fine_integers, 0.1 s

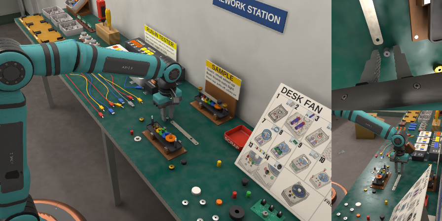R 685 -194 821, 0 0 -100, -96 26 0, 24. Camera -124 -869 1639, 61 52 -60, 64 -76 0
68511,-19379,82108,19041,-24948,-44,2388

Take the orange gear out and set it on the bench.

66966,-20869,85429,19043,-24954,-36,2388
